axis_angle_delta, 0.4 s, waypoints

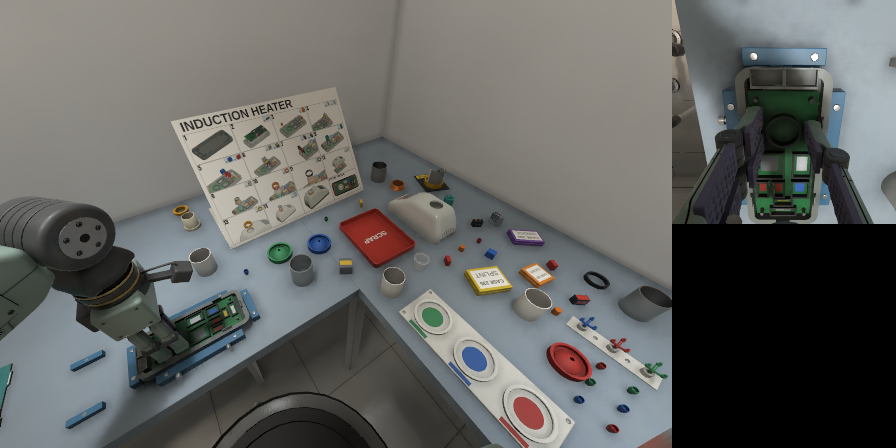R 497 182 41, 0 0 -100, 96 26 0, 37. Base. Camera 234 -27 467, 69 -24 -68, -32 -95 0

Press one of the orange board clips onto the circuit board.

position: 0.1 -2.2 3.8; rotation: -0.01 -0.02 1.00 2.5
base: 0.0 0.0 0.0
